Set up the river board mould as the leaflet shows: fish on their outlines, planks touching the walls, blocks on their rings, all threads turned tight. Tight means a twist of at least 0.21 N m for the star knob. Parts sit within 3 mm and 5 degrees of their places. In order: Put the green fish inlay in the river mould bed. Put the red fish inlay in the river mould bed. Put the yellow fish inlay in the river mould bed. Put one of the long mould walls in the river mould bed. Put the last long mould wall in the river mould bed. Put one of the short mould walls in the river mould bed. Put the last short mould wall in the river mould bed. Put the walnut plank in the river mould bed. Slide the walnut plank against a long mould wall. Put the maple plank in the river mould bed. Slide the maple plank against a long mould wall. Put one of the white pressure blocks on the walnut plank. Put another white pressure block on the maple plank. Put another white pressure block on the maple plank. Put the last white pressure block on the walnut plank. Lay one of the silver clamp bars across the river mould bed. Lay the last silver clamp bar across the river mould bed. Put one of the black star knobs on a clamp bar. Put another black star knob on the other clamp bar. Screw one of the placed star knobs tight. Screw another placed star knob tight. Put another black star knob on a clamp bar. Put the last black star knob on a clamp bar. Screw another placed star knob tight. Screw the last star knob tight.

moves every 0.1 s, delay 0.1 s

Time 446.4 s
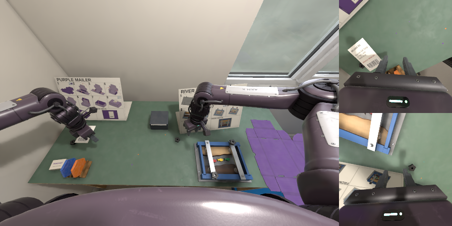C552 R525650328500600500411500454042e586556304 L395644317500600500578500437042e369548253 E500552

R466530502500491500500
R478526501501494500500
R488519500501497500500
R495511500
R499505499500499501500
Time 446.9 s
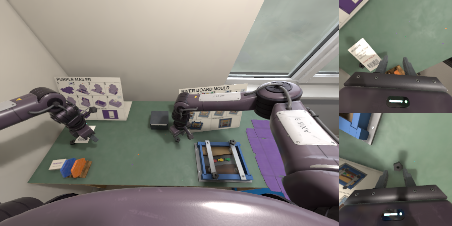C552 R511664329501600500417500444042e573562308 L395644317500600500578500437042e369548252 E500552

hold
R501500499
hold
hold
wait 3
R500505496500501500500
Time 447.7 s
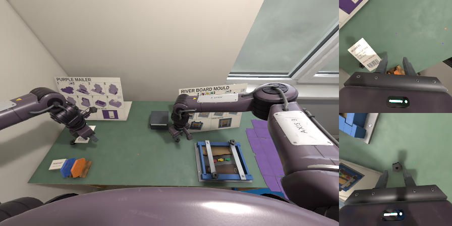C552 R510665329500600500418500443042e573562308 L395644317500600500578500437042e369548253 E500552

R499511493
R499516494
R500518497
R501514499
R501506500501500500500
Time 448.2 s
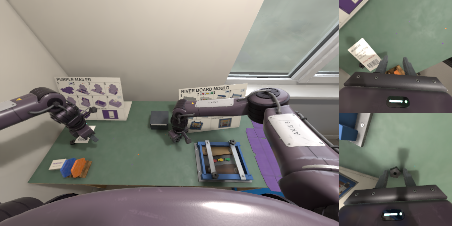C552 R510673327500600500417500444042e571567307 L395644317500600500578500437042e369548253 E500552

R501501499
hold
hold
R501500499500500500476
hold
hold
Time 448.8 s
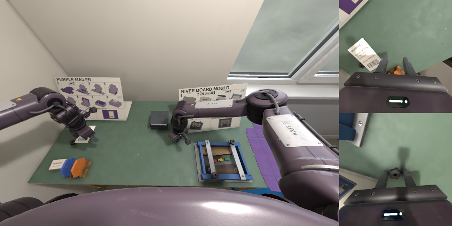C552 R510673327500600500417500444042e571567307 L395644317500600500578500437042e369548253 E500552

hold
hold
hold
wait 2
R501495499 L498499499
R502488499 L492499500500499500500
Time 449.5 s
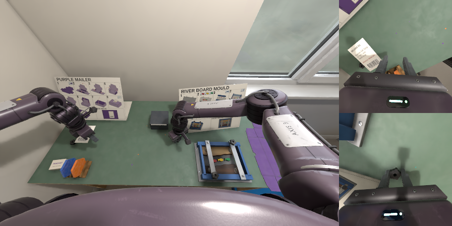C552 R510673327500600500417500444031e572567307 L395644317500600500578500437042e369548252 E500552

R508476500 L479499501500496500500
R516465500e518479498 L466499502500494500500
R532458499e531472493 L454499503500493500500
R546457499e543472485 L446499504500492501500
R557460500e549475478 L443500505500492501500
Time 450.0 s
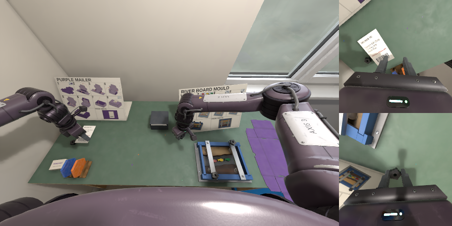C552 R520657327500600501417501444031e587555303 L377644318501600500584500445042e368549250 E500552

R563466500e548478471 L445502506500492500500
R564478500e543487468 L449512505500492500500
R563489500e538492467 L456522504501493501500
R563497500 L468530502501495501500e507511522
R563499500 L480533502501497501500e506516521
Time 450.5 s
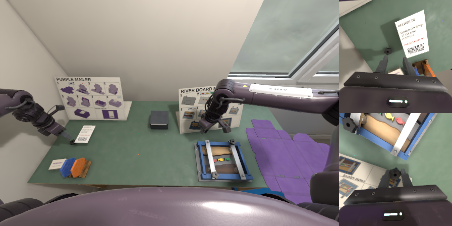C552 R553644328500600501417500444031e611548285 L349652321501600500591499458042e370551258 E500552

R563500499 L491531499500498501500
R562499500 L498522500
R561500500 L500513499
R557500500 L501506499
R546500499
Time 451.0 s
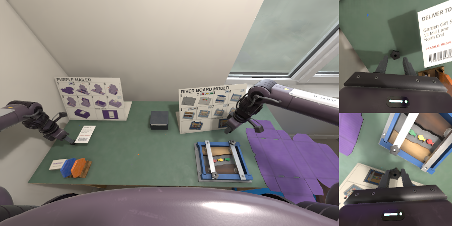C552 R586644329500600500417500444031e622549267 L344664322500600500592500460042e372556263 E500552

R534500499
R520499500
R509499500
R503499500
Re497496505
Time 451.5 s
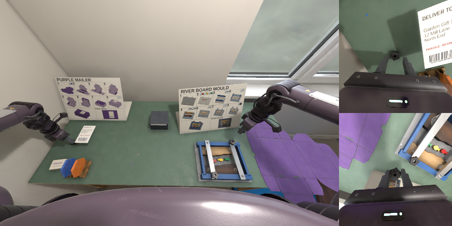C552 R599644329500600500417500444031e624550264 L344665322500600500592500460042e372556263 E500552

hold
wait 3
L500499499
hold
L500499498
hold
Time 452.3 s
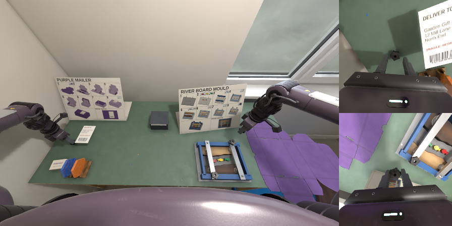C552 R600644329500600500417500444031e623549264 L344665322500600500592500460042e372556263 E500552

hold
hold
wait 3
L500503500500495500500
L500506500500489500500
L500507500500487500500
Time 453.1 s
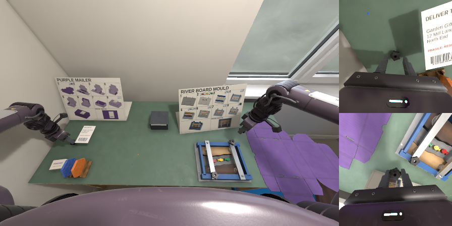C552 R600644329500600500417500444031e623549264 L344667322500600500594500467042e372557264 E500552

L499508500500488500500
L500512500501493500500
L501515499
L500511498500500500500
L500505499
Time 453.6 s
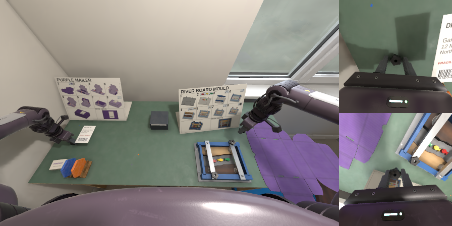C552 R600644329500600500417500444031e624549264 L344673322500600500598500478042e374561267 E500552

hold
hold
L501499499500500500476
hold
hold
hold
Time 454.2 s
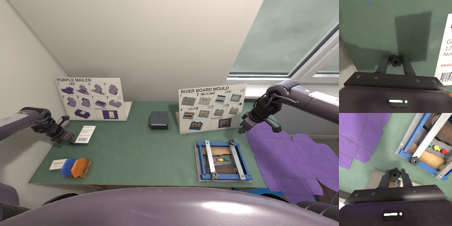C552 R600644329500600500417500444031e623549264 L344674322500600500598500478031e374561267 E500552

hold
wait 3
L500494499
L500487499
L501474498
L503463499
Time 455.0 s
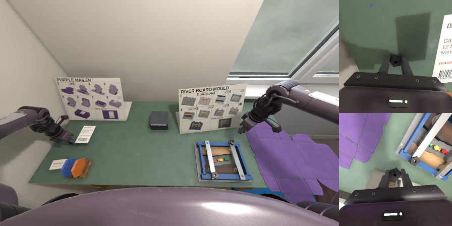C552 R600644329500600500417500444031e624549264 L344670322500600500598500478030e373558265 E500552

L511456500
L521454502
L529455504
L532460504
L524473503
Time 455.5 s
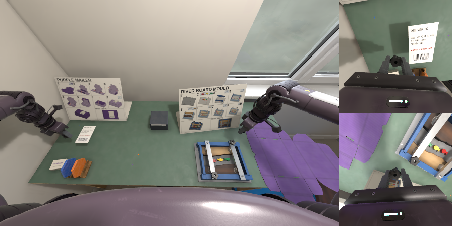C552 R600644329500600500417500444031e623549264 L353647324500600501598500478030e369551255 E500552

L513486501
L506494500
hold
hold
hold
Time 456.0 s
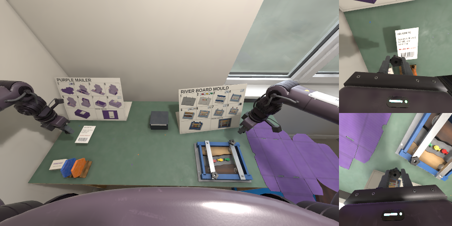C552 R600644329500600500417500444031e623549264 L359641325500600500598500478030e369551255 E500552

hold
B497494500
B493484500
B488473500
B483463500
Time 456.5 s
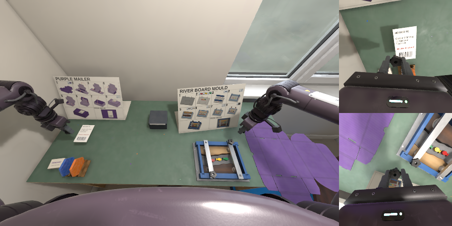C552 R601644329501600500417501444031e626549263 L360642324501600500598499478030e371550253 E500552

B479455500
B476449500
B474444500
B473442500
B473443500
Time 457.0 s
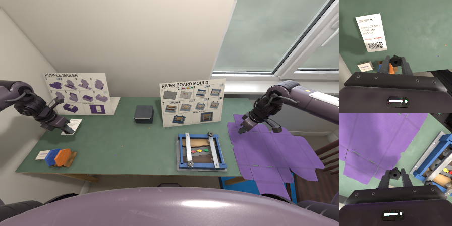C552 R600644329500600500417500444031e624549264 L359641325500600500598500478030e369551255 E500552

B474446499
B477450499
B480456500
B484465500
B488475500
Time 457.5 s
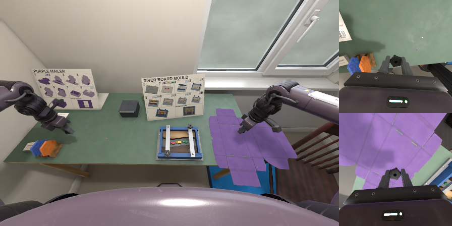C552 R599644330500600501417500444031e622549265 L358640325500600500598500478030e367551255 E500552

B493486500
R497498499
hold
hold
hold
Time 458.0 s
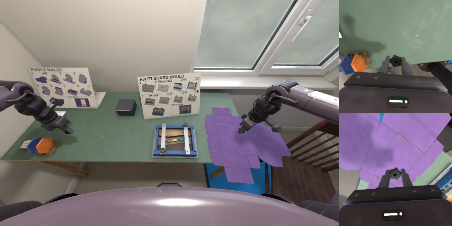C552 R600644329500600500417500444031e624549264 L359642325500600500598499478030e370551255 E500552

hold
hold
hold
hold
hold
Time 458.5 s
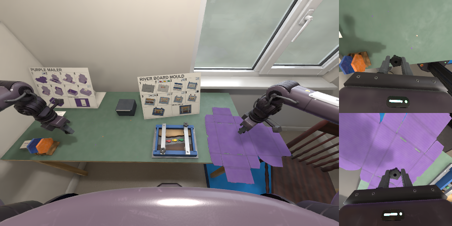C552 R600644329500600500417500444031e623549264 L358641325500600500598500478030e369551255 E500552

R499499499500498500500 L503499500500498500500
R497499497500494500500 L509499500500494500500
R493500496500485500500 L522499502500485500500
R488500495500476500500 L534499504500475500500
R484500494500469500500 L544498506500468500500
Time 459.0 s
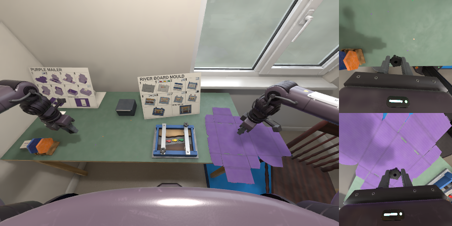C552 R596644328500600500431500427031e623549264 L367641326500600500600500500030e369551256 E500552

R482499493500465500500 L550499507500464500500
R481499492500463500500 L552499508500462500500
R480499492500463500500e496495508 L552499508500461500500
R480500493500463500500 L552499507500461500500
R480500493500462500500 L552499507500461500500
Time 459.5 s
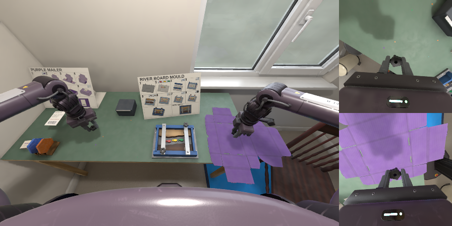C552 R585645325500600500494500400031e622548266 L395641331500600500575500566030e372552264 E500552

R480500492500462500500 L552499507500461500500e514501527
R480499493500462500500 L552499507500461500500e517496530
R480499493500462501500 L552499508500461499500e520488532
R480499492500463501500 L553499508500461499500e526484535
R480499492500463500500e493494512 L552499507500461500500e529490535
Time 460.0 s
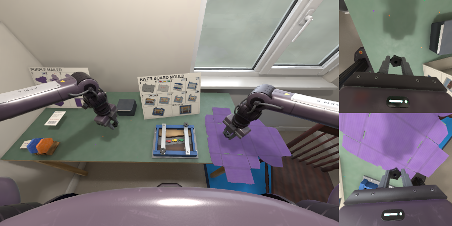C552 R574644321500600500562500422031e620547270 L424641336500600500512500599030e382547280 E500552

R480499492500462500500 L551499507500461500500e531493533
R480499493500462500500 L551499507500461500500e532496531
R480500493500462500500 L551499507500461500500e535499530
R480499492500462500500 L552499507500461500500e537500528
R479499492500463500500 L552499507501461499500e539497525
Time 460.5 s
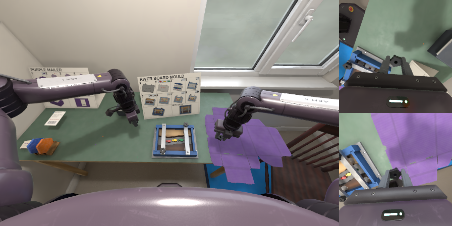C552 R563645317500600500599500483031e616544276 L452641340500600499442500581030e399545297 E500552

R479500492500463500500 L552500507501461500500e542499523
R479499493500462500500 L551501508500461500500e545501521
R480499493500462501500 L549510507500463499500e546507518
R480499493500462501500 L546519506501465499500e543516514
R479499492500463500500 L537524504501471500500e539522510
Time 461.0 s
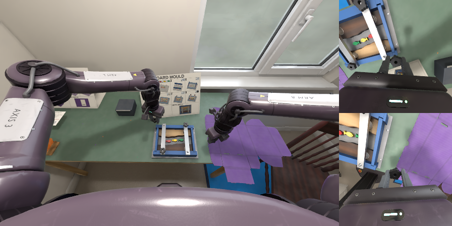C552 R552644313500600500585500553031e611541283 L480645345500600500403500524030e423547307 E500552

R478499492501463500500 L528523503500479500500
R478499493500462500500 L516516502500488499500
R479500492500462500500 L506509500501494499500
R479498493500462500500
R479499492500462500500e481493515 L499500499
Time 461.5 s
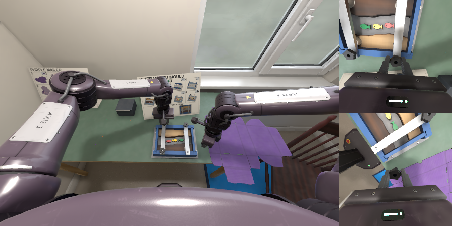C552 R541644310500600500529500596031e603539291 L489653346500600500400500502030e431554309 E500552

R479499492500463500500 L499499499500500500500
R480499493500463500500
R479499493500462500500
R479500493500462500500
R480504493500464500500
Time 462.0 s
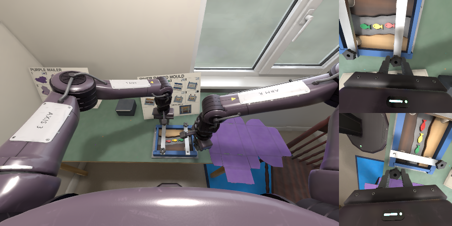C552 R530644306500600500458500591031e592536298 L489653346500600500400500502030e431554309 E500552

R482510493500467500500
R485517494500473500500e480505512
R489520496500480500500e480507511
R493515497500488501500
R497508498501494501500
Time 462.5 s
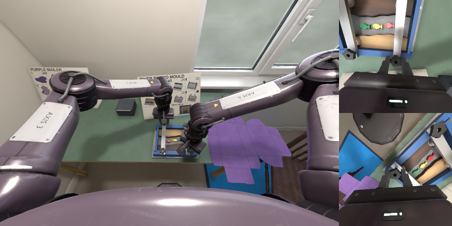C552 R523653304500600500422500563031e582539303 L489653346500600500400500502030e432554309 E500552

R499503498
hold
hold
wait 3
R499499500 L499500499
hold
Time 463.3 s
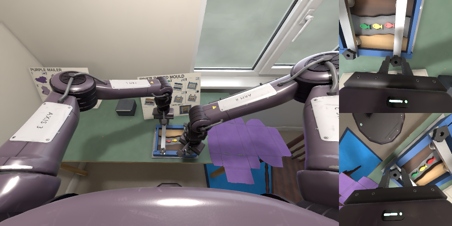C552 R522654304500600500421499562031e582540304 L489654346500600500400500502030e432554309 E500552

hold
L499499499
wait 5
L499500499
L498500498
L498500498
L499500498
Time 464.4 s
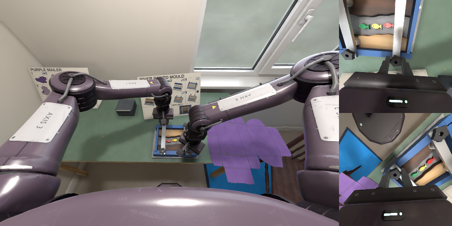C552 R522654304500600500421499562031e582540304 L488654346500600500400500502030e431555309 E500552

hold
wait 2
R499500499500500499500 L500500499
R499501498 L500501499500500501500
R499501498 L499501499
R500502499 L499501498
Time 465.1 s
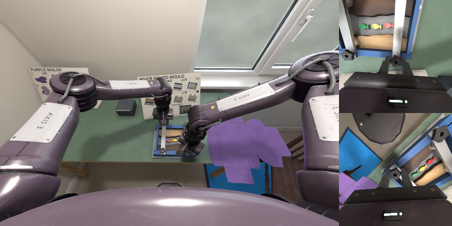C552 R522654304500600500421500562031e581540304 L488654346499600500400499502030e432555309 E500552

R500503499 L499502498
R499504499 L499504499
R499505499 L500505499
R500505499 L500505499
R500504499499500500500
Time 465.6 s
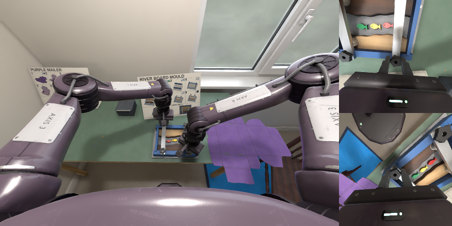C552 R522656304501600501421500562031e580542305 L488657346499600500400499501030e432556309 E500552

hold
hold
R500501499500522500500 L499501499500524500500
R500501499500546500500 L499501499500548500500e507487501
R500501499500554500500 L499501499500556500500
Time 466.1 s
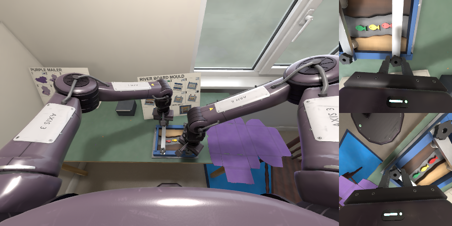C552 R522657304501600500438500578031e582544305 L488657346499600500403499526030e433553310 E500552

R500501499500555500500 L499501499500556500500
R500501499500555500500 L499501499500557500500e511485500
R500501499500555500500 L499501500500558500500
R500501499500555500500e505511497 L499501500500558500500e507492500
R500501499500555500500 L499501500500557500500e505499500
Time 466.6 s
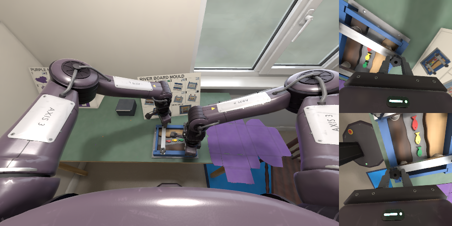C552 R522657304500600500535500594031e586551304 L487657347500600500476500597030e436546310 E500552

R500501499500555500500 L499501500500557501500e505501500
R500501499501555500500 L499501500500557501500e503503500
R500501499501555500500 L499501501500557500500e503503501
R500501499500555500500 L500501501500557500500e503502501
R500501499500555499500 L500501501500557501500e503504501
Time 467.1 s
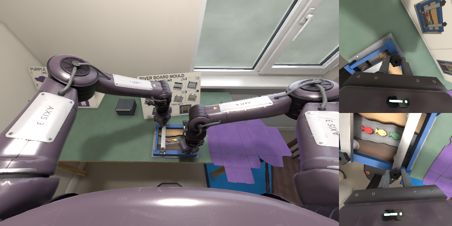C552 R523658304500600500598500518031e589557302 L487658347500600500574500567030e437546310 E500552

R500501499500555499500 L500501501500557501500e505503500
R500501499500555499500 L500501500500557500500e504500500
R500501499500555499500e500504500 L501501500500557501500e505502500
R500500499500555499500e498500501 L501500500500557501500e503504500
R500500499500555499500 L501500500500557500500e505504500
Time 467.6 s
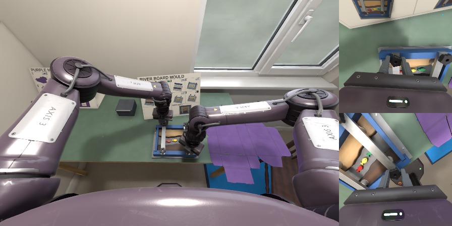C552 R523657304500600500566500425031e590560301 L488657347500600500595500467030e437546310 E500552

R500500499500555499500e497497502 L501500499500557500500e504501500
R500500499500554499500e496495503 L501500499500557500500e506500500
R500500499500554499500 L501500499500557501500e506500500
R500500499500554499500e498500501 L501500499500557501500e502503500
R500500499500555500500e497497502 L501500498500557500500e503501501
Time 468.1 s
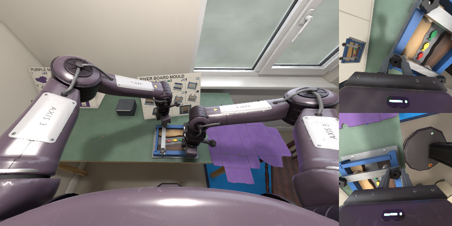C552 R523656304500600500468500405031e590560301 L488656347500600500515500401030e438545310 E500552

R500500499500555500500 L500500498500556500500e505498500
R500500499500554499500 L500500498500556500500
R500500499500550500500 L500500498500552500500
R500500499500532500500 L500500498500533501500
L500500499500512500500
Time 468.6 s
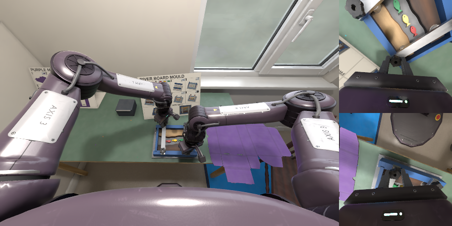C552 R522657304500600500404500472031e591563300 L488657347500600500425500434030e441541309 E500552

hold
hold
R500500499500500500510 L500500499500499500510
R500500499500500500509 L500500499500499500509
hold
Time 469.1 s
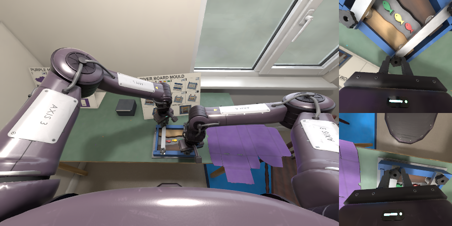C552 R522657304500600500403500476031e591564300 L488657347500600500423500437030e441541309 E500552

hold
hold
hold
R499499499500496500500 L499499499500496500500
R500499499500476500500 L498499499500476500500
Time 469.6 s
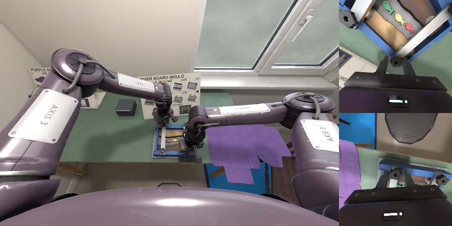C552 R522657304500600500404500473040e591564300 L488657346500600500424500435039e441541309 E500552

R500499500500454500500e497491503 L497499499500455500500
R500500500500445500500 L498499500500445500500
R499499500500443500500e495489504 L499500499500443500500
R499499499500443500500 L499500499500443500500
R500499499500443500500e494488504 L499500499501443500500
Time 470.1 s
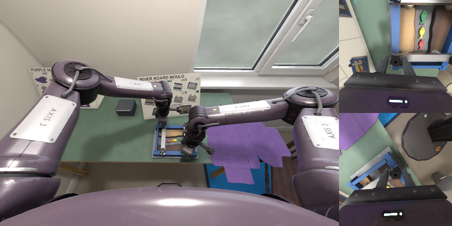C552 R523657304500600500469500405040e589559301 L488657347500600500512500401039e435550309 E500552

R500500498500443500500 L499499499501443500500
R499499499500443500500 L500499498500443500500
R499499499500443500500e494488504 L499499499500443500500
R500499500500443500500 L500500499500443500500
R500499499500443500500 L499500499501443500500
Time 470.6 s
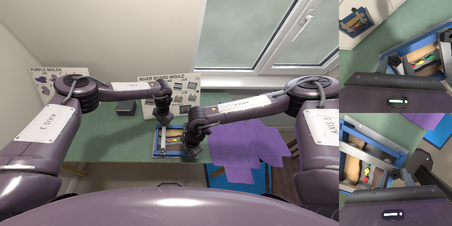C552 R523657304501600500570499428040e586551303 L488657347500600500594500465039e431558309 E500552

R500500499500443500500e493487503 L499500498501443500500
R500500499500443500500 L500499498500443500500
R499499499500443500500 L500499499500443500500e502504499
R499499499500443500500 L499500499500443500500e504499501
R500499499500443500500e497496501 L500499499500443500500e503501500
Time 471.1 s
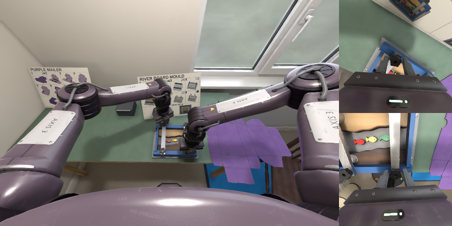C552 R522657304501600500596499528040e582545304 L488657346500600500575500567039e430563308 E500552

R500499499499443500500 L500499499500443500500e503501500
R500500499499443500500e500500500 L500499499500443500500e503502500
R500500499500442500500e501502500 L500499499500443500500e502500500
R500500499500443500500e502503499 L499500498500443500500e502501500
R499499499500443500500e501501500 L500499499501443500500e502501500
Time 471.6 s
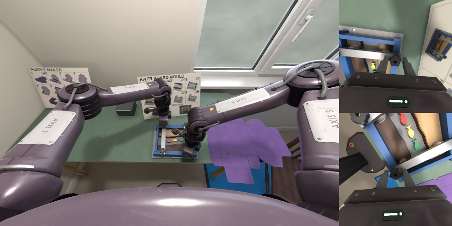C552 R523657304501600500519500598040e582544304 L488657347500600500476500597039e430563308 E500552

R499499499500443500500 L499499499500443500500e502501500
R500499499499443500500e500500500 L499499499500443500500e502499500
R500499499499443500500 L499499499500443500500e504500501
R500500499500443500500 L500499499500443500500e503503500
R500499499500447500478 L499499498500447500478
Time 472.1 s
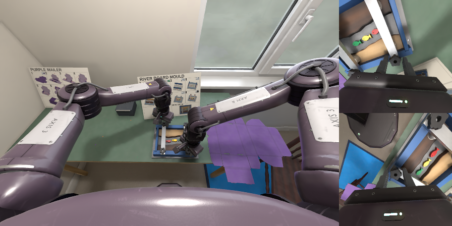C552 R523657304501600500422500563040e580542305 L488657347499600500403499524039e430564308 E500552

R500499498499467500500 L498500498500467500500
R500499499500488500500 L498500499500488500500
hold
R500500499
R500500499
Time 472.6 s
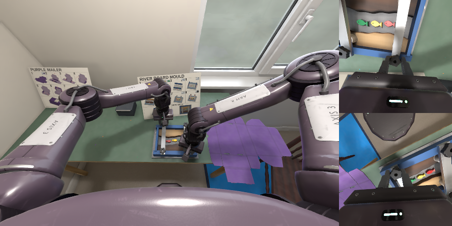C552 R523657304501600500407501537031e579540305 L487657347500600500400500494030e430566308 E500552

hold
hold
R500500499500524500500 L500499499501524500500e503492502
R500500499500549500500 L500499499500548500500
R500500499500557500500 L500499499500557500500
R500500499501557500500 L500499499500558500500
